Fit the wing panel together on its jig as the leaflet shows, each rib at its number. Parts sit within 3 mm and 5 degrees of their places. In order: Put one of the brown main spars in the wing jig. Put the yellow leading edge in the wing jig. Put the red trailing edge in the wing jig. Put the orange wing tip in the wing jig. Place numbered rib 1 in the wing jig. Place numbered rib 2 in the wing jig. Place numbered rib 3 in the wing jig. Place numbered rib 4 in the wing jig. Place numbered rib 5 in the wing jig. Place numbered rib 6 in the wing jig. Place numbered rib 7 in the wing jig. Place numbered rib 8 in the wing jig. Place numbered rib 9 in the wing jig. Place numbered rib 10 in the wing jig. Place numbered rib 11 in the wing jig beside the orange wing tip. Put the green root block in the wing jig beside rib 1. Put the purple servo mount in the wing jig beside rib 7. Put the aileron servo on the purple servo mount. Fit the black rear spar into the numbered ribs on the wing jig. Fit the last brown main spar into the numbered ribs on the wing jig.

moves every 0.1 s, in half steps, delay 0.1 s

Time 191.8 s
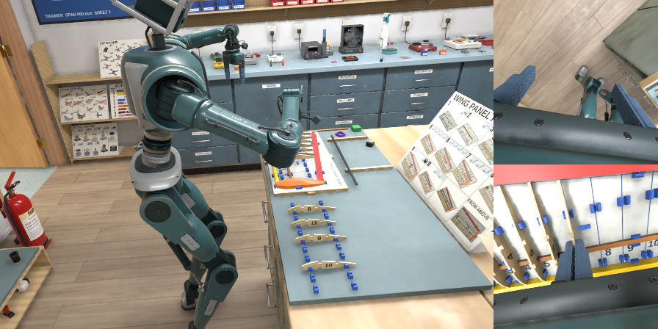C529 R536645522501600499506499400002e521597449 L485611654500600500559500419110e412570662

R500512500
R500510500498500501500
hold
hold
R500502500500500500500
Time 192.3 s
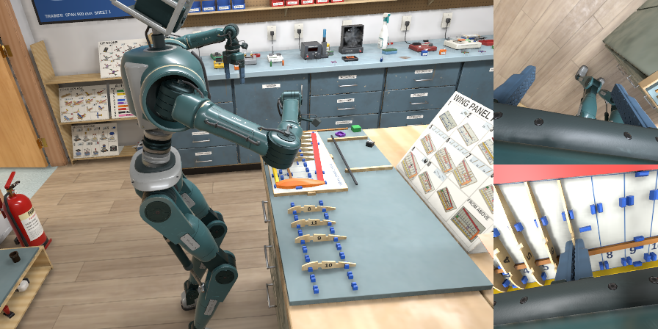C529 R536647522501600498506498400002e521598449 L485611654500600500559500419110e412570662

hold
R500502500500500500512
hold
hold
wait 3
R502478499
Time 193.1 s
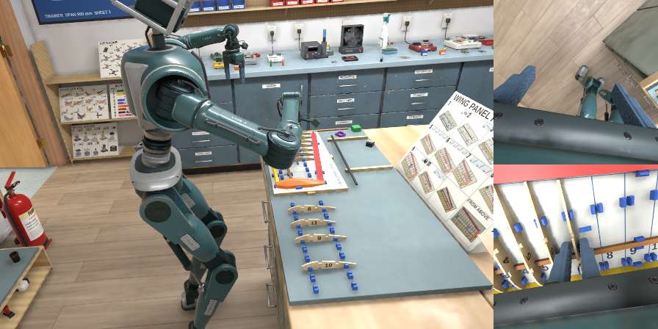C529 R536648522501600498506498400014e521598449 L485611654500600500559500419110e412570662

R501460492
R502456469
R504466440500500500503
R506478417
R507488407
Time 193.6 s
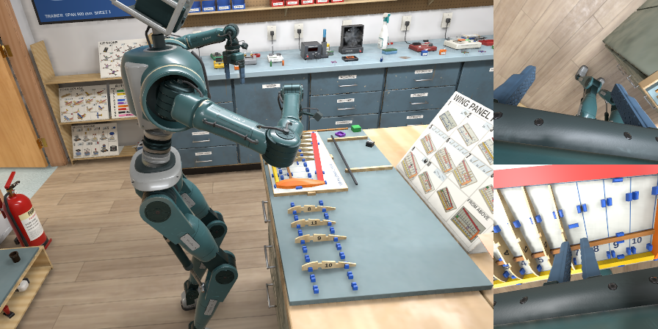C529 R536640515501600498506498400017e520594443 L485611654500600500559500419110e412570662

R506496399
R507500397
R508500395
R507500394
R508500395501500502500
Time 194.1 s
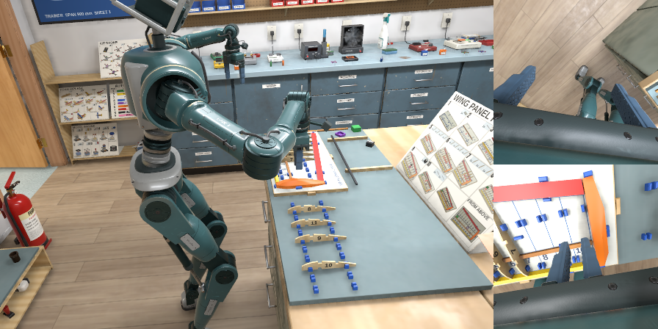C529 R538638489501600499506499400017e507588422 L485611654500600500559500419110e412570662

R507500397
R508502398
R508506405
R506512417
R506520429
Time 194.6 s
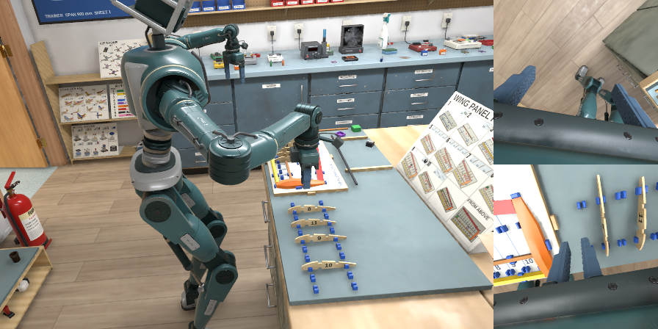C529 R540639463500600500506500400017e490581407 L485611654500600500559500419110e412570662

R502526454
R502526479
R501516494
hold
hold
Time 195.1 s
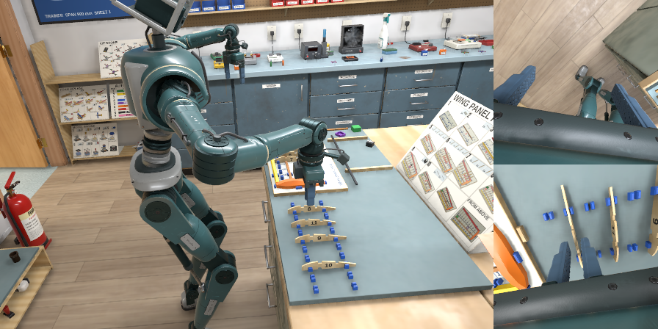C529 R540644452500600499506500400017e484578404 L485611654500600500559500419110e412570662

hold
R500514500
R500526503
R498530501
R500524500500502500500
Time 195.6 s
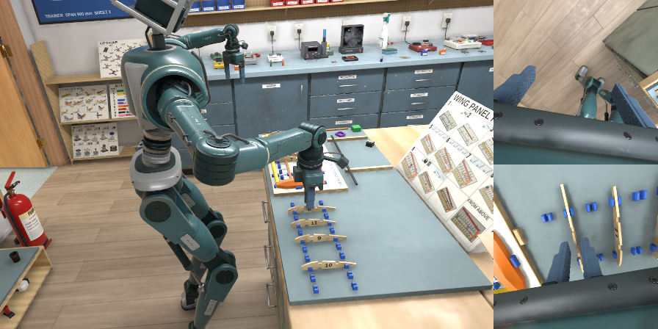C529 R540648453500600499506499400017e485579404 L485611654500600500559500419110e412570662

R500514500
hold
hold
R500500500500500500483
hold
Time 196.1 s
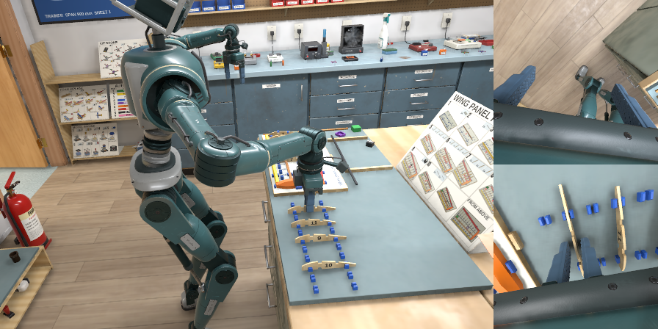C529 R540650453499600499505499400016e485580404 L485611654500600500559500419110e412570662

hold
hold
hold
hold
R500476500
R500454503
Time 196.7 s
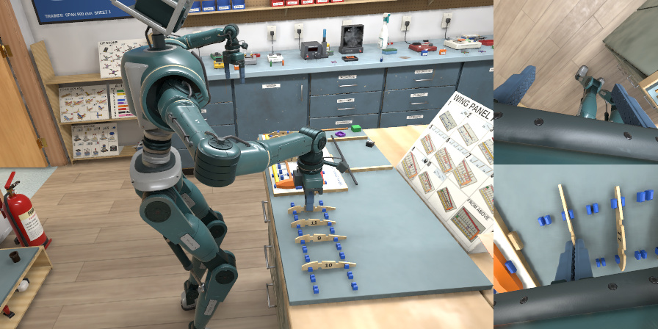C529 R540650453499600499505499400002e485580404 L485611654500600500559500419110e412570662

R500440520
R498442541
R495456568e540506521
R493474589
R492488605
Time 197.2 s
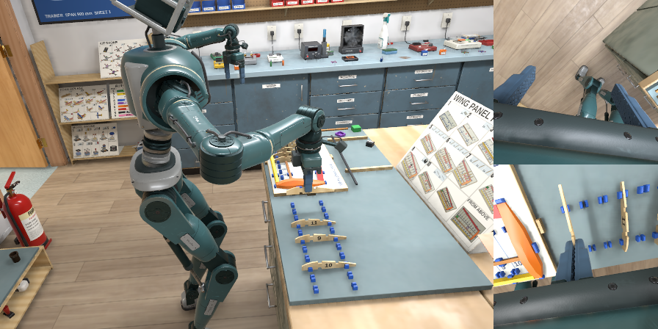C529 R540637461500600499505499400002e489579406 L485611654500600500559500419110e412570662

R492496612
R494498615
R491500615
R491504610
R492506605
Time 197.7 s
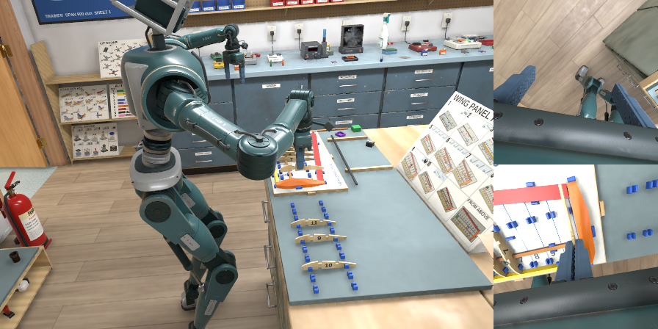C529 R538635489500600499505499400002e508587422 L485611654500600500559500419110e412570662

R495512595
R495520582
R497526554
R497528527
R500520507
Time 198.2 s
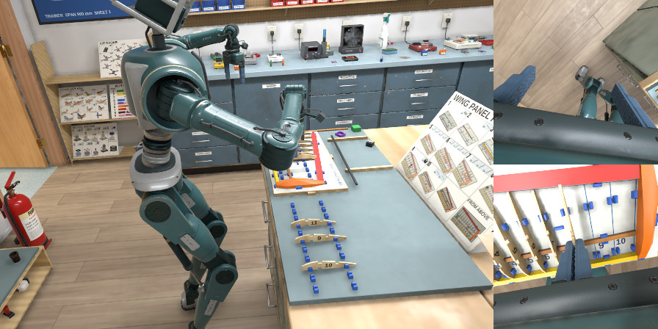C529 R536639512500600499505499400002e519594440 L485611654500600500559500419110e412570662

hold
hold
hold
R499504498500498500500
R499508498
R499512498
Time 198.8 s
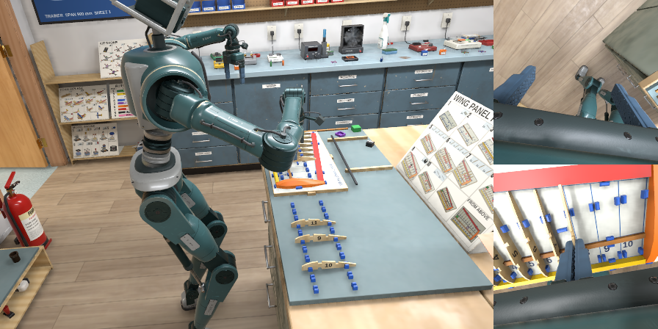C529 R536642513500600499506499400002e519595441 L485611654500600500559500419110e412570662

R499512498
R497510500
R497508500
R498508501
R500512500e502496503
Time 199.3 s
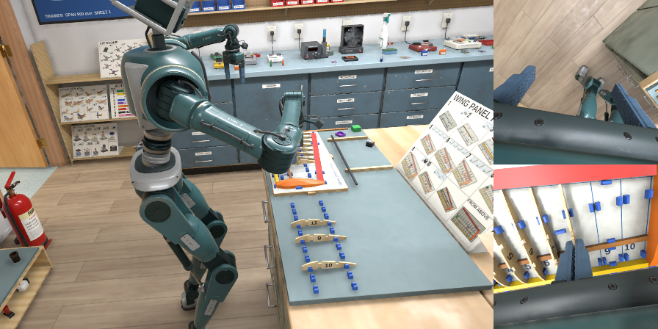C529 R536645513500600499506499400002e518596440 L485611654500600500559500419110e412570662

R500512500
R502508499
hold
hold
hold
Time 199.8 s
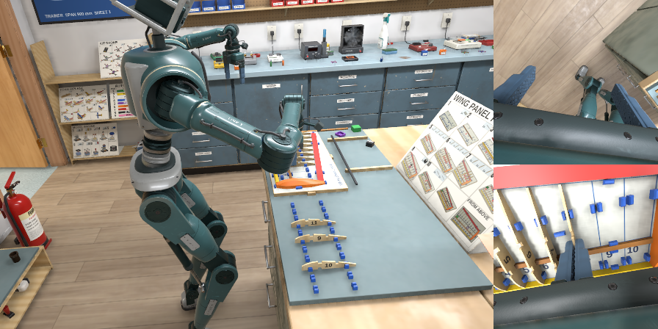C529 R536647513500600499506499400002e518596440 L485611654500600500559500419110e412570662

R500502500498500501512
hold
R500500500
hold
hold
hold
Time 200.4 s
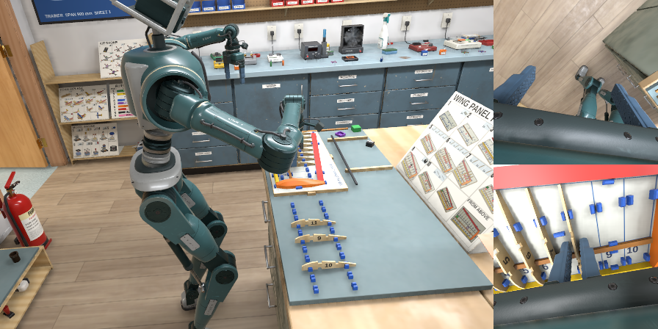C529 R536647513500600499506499400014e518596440 L485611654500600500559500419110e412570662

R500478497
R500456490
R504454460
R505468428500500500503
R507482404
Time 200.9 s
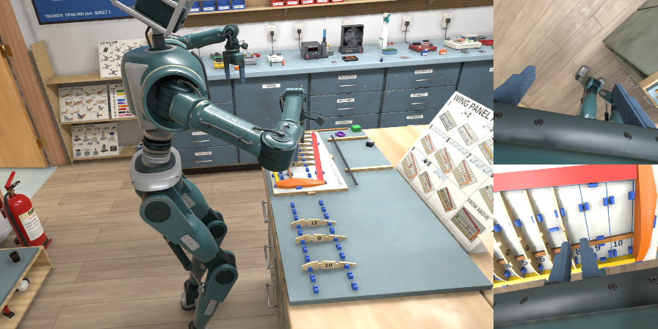C529 R536640507500600498506498400014e518593437 L485611654500600500559500419110e412570662

R507492394
R508498388
R509500385
R507500384
R507500384
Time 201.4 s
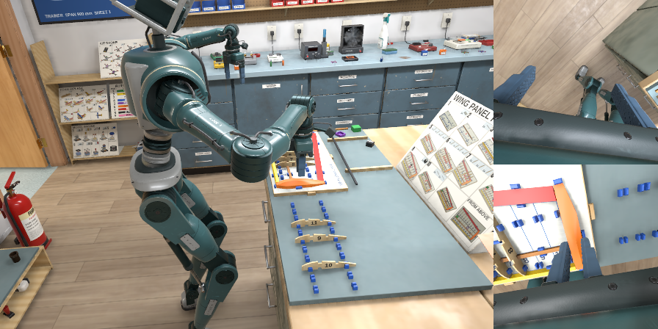C529 R538638479499600499506499400017e502586416 L485611654500600500559500419110e412570662

R510500384
R510500384
R509500385
R509498385
R508500388
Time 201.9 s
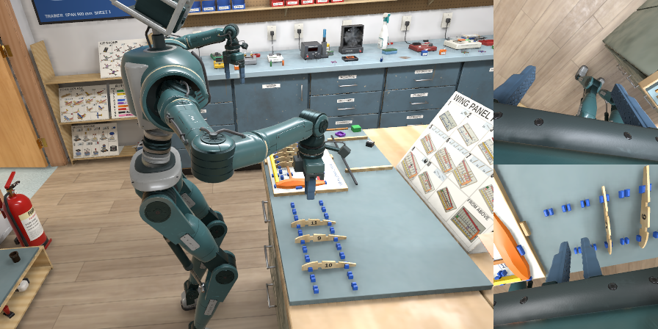C529 R540638448499600499506499400017e484577403 L485611654500600500559500419110e412570662

R507504394502500499500
R507512404
R505520418
R504526448
R503528473
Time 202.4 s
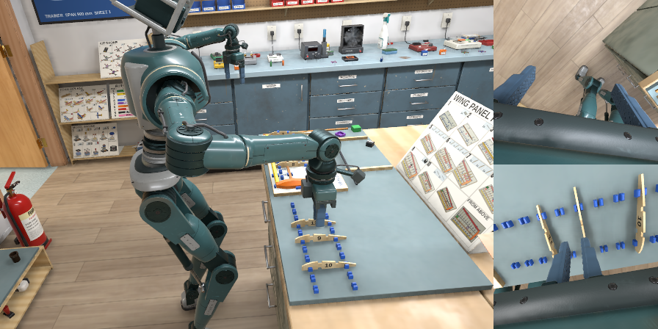C529 R542641423499600500506500400017e473570399 L485611654500600500559500419110e412570662

R501518492
hold
hold
hold
R500508503499500498500
R498516501
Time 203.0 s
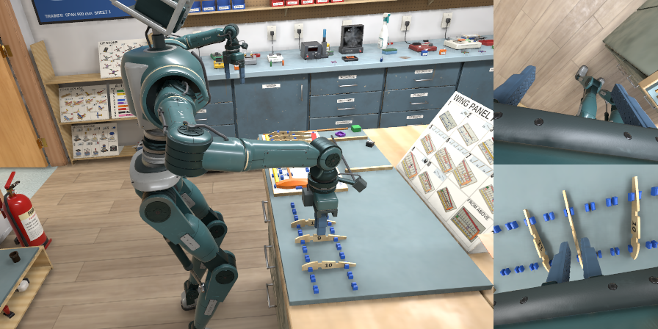C529 R542644422499600500506500400017e473571399 L485611654500600500559500419110e412570662

R498524501
R500524500
R500522500
R500514500
R500508500
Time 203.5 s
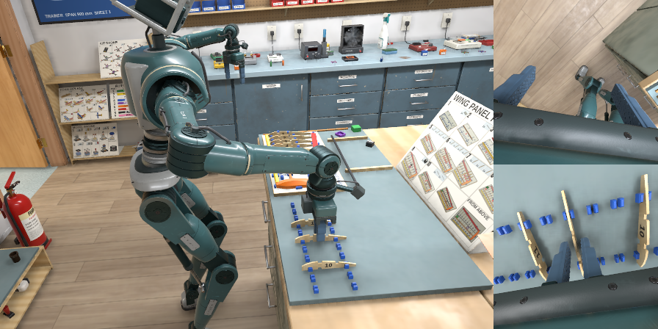C529 R542650422500600499506499400017e474571399 L485611654500600500559500419110e412570662

hold
hold
R500500500498500501483
hold
hold
